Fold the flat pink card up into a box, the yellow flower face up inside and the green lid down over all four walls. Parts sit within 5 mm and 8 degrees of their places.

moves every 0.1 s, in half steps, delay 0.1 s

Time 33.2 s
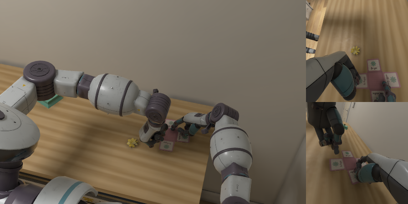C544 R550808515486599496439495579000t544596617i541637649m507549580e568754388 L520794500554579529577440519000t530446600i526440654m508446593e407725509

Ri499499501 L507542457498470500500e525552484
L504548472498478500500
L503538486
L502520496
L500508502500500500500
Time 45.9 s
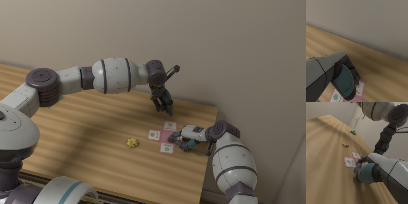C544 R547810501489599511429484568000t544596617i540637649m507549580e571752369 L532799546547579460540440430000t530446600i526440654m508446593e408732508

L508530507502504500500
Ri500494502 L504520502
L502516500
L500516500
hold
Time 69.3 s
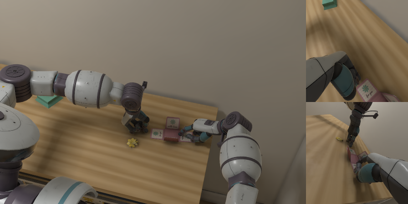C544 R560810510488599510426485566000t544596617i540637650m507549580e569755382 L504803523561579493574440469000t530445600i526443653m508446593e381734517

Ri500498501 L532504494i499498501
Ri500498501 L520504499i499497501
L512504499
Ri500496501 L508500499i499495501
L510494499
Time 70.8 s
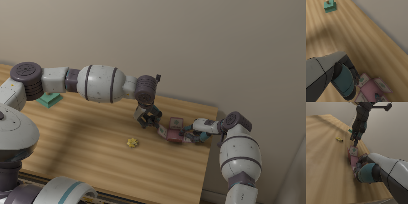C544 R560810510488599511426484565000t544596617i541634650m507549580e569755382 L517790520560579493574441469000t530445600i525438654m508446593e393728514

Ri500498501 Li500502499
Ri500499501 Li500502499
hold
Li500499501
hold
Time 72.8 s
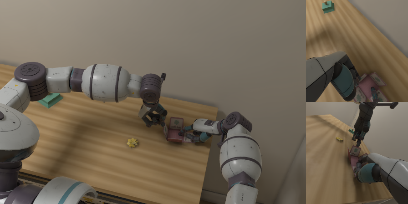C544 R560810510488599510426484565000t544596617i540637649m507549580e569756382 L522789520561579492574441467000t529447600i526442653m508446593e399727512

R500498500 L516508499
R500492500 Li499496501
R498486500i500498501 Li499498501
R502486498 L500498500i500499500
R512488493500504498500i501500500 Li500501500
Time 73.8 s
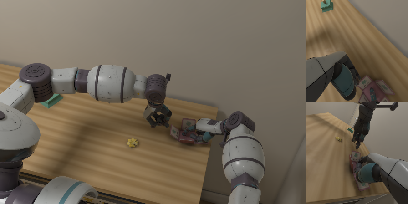C544 R564808508490599510428486568000t544596617i540636650m507549580e570754379 L525789519560579492574441467000t530445600i526440654m508446593e401727511

R500518500
R500514500
hold
hold
Ri500497501
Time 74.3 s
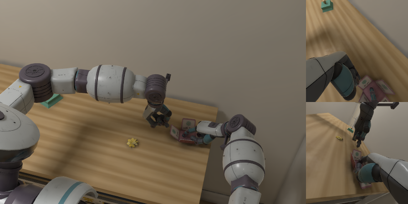C544 R564810507489599511428485568000t544596617i540638649m507549580e569755378 L525789519560579492574441467000t530445600i526440654m508446593e401727511

hold
R490510503i500496501 L488502503
R476508505 L464502508498502500500
R460508506 L445500513
R448508509i501497501e500496502 L435500514e435492522
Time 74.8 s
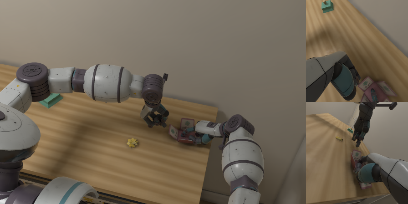C544 R558810508489599511428484568000t544596617i539636649m507549580e569755378 L517789521560579491573440467000t530445600i526440654m508446593e394727514

R444508509i501497501 L435506512
R444508507 L441518512
R450510507i501497501 L454534509498502500500
R456510507 L474542506
R472510504i501497502 L488538505
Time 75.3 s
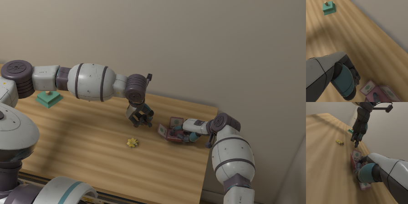C544 R547809510489599511428485568000t544596617i540635649m507549580e569755378 L506795523561579490573440467000t530445600i526440654m508446593e381729517

R492510501 L496526502500500502500
R504506498i501497501 L498514502
R504496498
R502488500
R500480500i499497502
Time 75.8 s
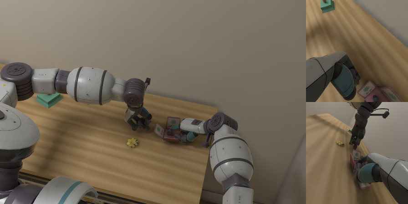C544 R547808510490599510428486568000t544596617i541633650m507549580e569755379 L505799523560579490573440467000t530445600i526440654m508446593e381731517

R506480500i499501500
R520482497i499502499
R538490496i500502499e504488498
R552496493
R556504493i500501500
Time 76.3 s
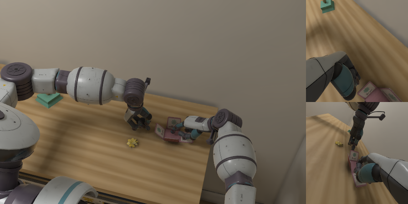C544 R553805509490599510428486568000t544596617i540636650m507549580e570753378 L505798523560579490573440467000t530445600i526440654m508446593e381731517

R550506493500502500500
R534512496
R516516497
R502520500
R500518500
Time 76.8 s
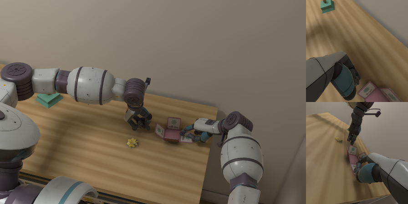C544 R561808508490599510428486568000t544596617i540636650m507549580e570754378 L505798523560579490573440467000t530445600i526440654m508446593e381731517

R500514500
R500512500
R500514500
hold
Ri499498501
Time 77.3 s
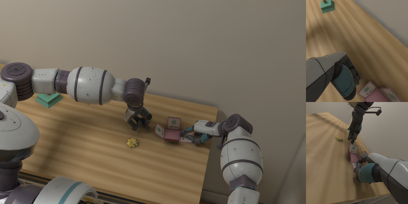C544 R561810508489599511429485568000t544596617i541638649m507549580e569755378 L505798523560579490573440467000t530445600i526440654m508446593e381731517

Ri499497501
Ri499496501
L508502498
L522504495
Ri499496502 L532504492500502500500
L536502494
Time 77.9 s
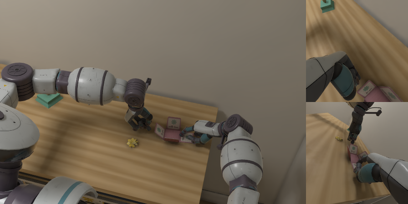C544 R561810508489599511429484568000t544596617i540637649m507549580e569755378 L509799522560579490573440467000t530445600i526440654m508446593e384732516

L534492496
Ri499495502 L530480496
L530472496
Ri499495502 L534474496
Ri499495502 L540480495
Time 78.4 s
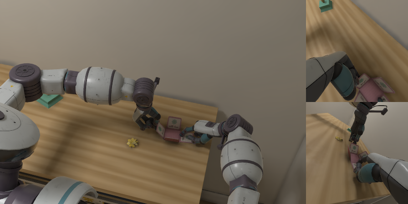C544 R561810508489599511429484568000t544596617i540637649m507549580e569755378 L517794520560579490573440466000t530445600i526440654m508446593e392729514

L544486493
Ri500494502 L544494493
L542500493
L536508496
L530514496
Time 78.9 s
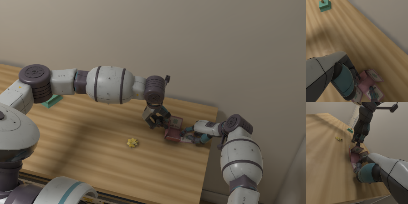C544 R561810508489599511429484568000t544596617i540636649m507549580e569755378 L527792519560579490573441466000t530445600i526440654m508446593e403729510

L524520497
Ri499494502 L522528497i500501500
L518532499
L512530499
Ri499494503 L506524500i500501500
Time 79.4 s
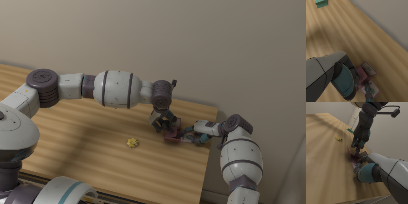C544 R561810508489599511429484568000t544596617i540636649m507549580e569755378 L532798518560579490573441466000t530445600i526440654m508446593e408732508

L504520502i500501500
L504516502
L502510502
Ri499495502 L502502500
L500492500
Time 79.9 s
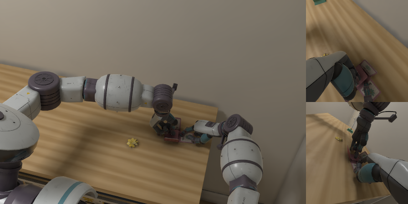C544 R561809508489599511429484568000t544596617i540636650m507549580e569755378 L532801518560579490573440466000t530445600i526443653m508446593e408734507

R502498500496502496500i500496501 L498480500
R500472500494504496500 L494472502
R500452502492512495500e508468498 L488468505
R500442506490524493500i500501500 L480468505
R500452506486532493500i500503499 L470472504
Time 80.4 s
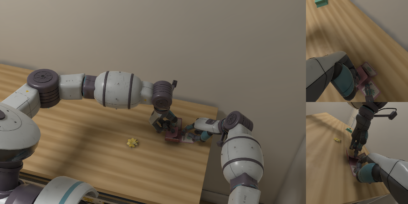C544 R561802509492599507435489575000t544596617i540633651m507549580e571750377 L530794519560579490573440466000t530445600i526441653m508446593e405730509

R499464508484534493500 L462482504500500500500
R503472510484536493500i500502499 L458492509
R503474510486536493500 L458502509
R502476508486536493500 L460514506
R500474506486536493500 L466522504
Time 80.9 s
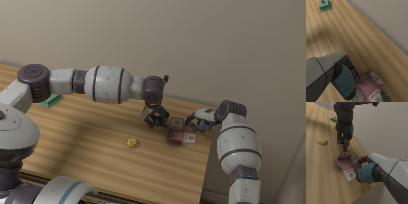C544 R562794510498600494461504592000t544596617i540636650m507549580e572745379 L520793520560579490573440466000t530445600i526441653m508446593e395729513

R502474508486536495500 L476528503
R502476508486536495500 L488530503
R505476510484536493500 L498526500
R502476508484536493500
R502474508486536493500e498480532 L500502500
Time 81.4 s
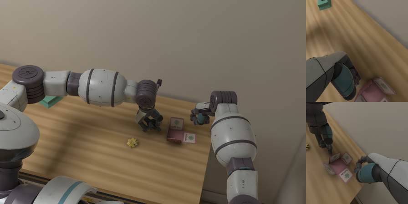C544 R563787512499598481493519598000t544596617i540636650m507549580e571742385 L517799521560579490573440466000t530445600i526441653m508446593e392732514

R502474508486534493500
R503472510486534493500
R503476510484536493500
R504478508486534493500
R502480508488528495500
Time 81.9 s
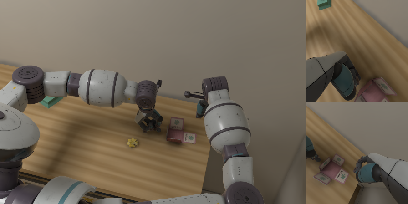C544 R563781513497595470522530593000t544596617i540636650m507549580e570738394 L517799521560579490573440466000t530445600i526441653m508446593e392732514

R502486504490520497500
hold
hold
R500500500
hold
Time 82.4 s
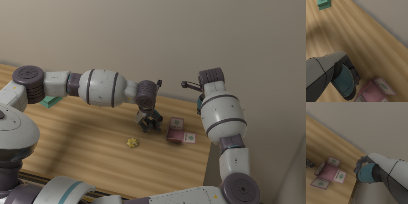C544 R564779514495594465533534588000t544596617i540636650m507549580e569737397 L517799521560579490573440466000t530445600i526441653m508446593e392732514

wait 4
Rt502501500i500503499m500500501
Rt512507498i500514493m500497518
Rt523516492i499523487m499526562
Rt524523484i498532476m499594569
Rt517525475i497523481m499636523
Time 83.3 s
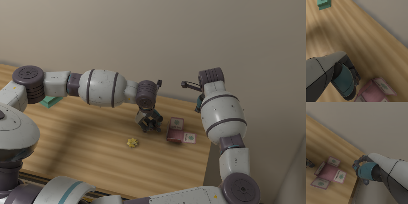C544 R564779514495594465533534588003t571615607i539667630m506609658e569737398 L517799521560579490573440466000t530445600i526441653m508446593e392732514

Rt507518478m500604485
Rt498509490i500507492m500544477 L500498498
Rt497501500i499500500m500507494
Rt500489509i492474522m499476514 L500500500
Rt497474515i487433537m499418518
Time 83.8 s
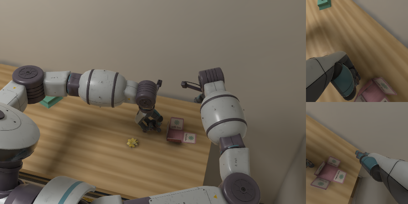C544 R563779514495594465533534588026t572625595i535668629m506675639e569737398 L517799520560579490573440466000t530445600i526441653m508446593e392732514

Rt485458514i491401527m501384478
Rt468448504i497416508m503409447
Rt466454494i501453496m502460450
Rt477471493m501492478
Rt488488497i501494498m501497492
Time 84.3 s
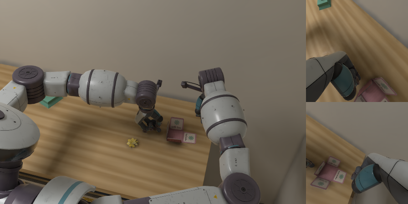C544 R564779514495594465533534588000t538559605i525564655m508555599e569737397 L517799520560579490573440466000t530445600i526441653m508446593e392732514

Rt495498496i501493498m500500494
R500504500500504502500t498498498i501494498 L506506500
R502508500500512504500t498498498i500498499 L516518499500504500500
R504514498498522506500t498499498 L520526499
R506520498499530510500i500499500 L512522501
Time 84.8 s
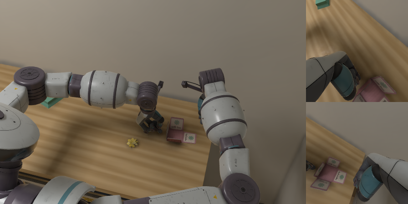C544 R564780514490593466539535585000t531555601i526558653m508555593e569738397 L519802520560579489572440465000t530445600i526441653m508446593e395734513

R504524500499534512500t499500499e500504500
R504524498499536512500i500501500 L498504500
R504522498499536512500
R506524498499536514500
R506526498499536514500i500501501 Li500498501
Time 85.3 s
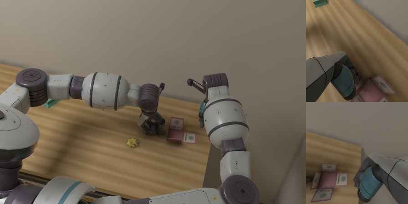C544 R564786514469591471559542569000t530554600i526559653m508555593e569740397 L520803520560579489572440465000t530445600i526443653m508446593e395735513

R506526498499538512500
R504524496499538512500i500501500 Li499497501
R504524496499536512500 Li499496501
R504524496499536512500i500498500
R504526498499536512500e501506490 Li499495501
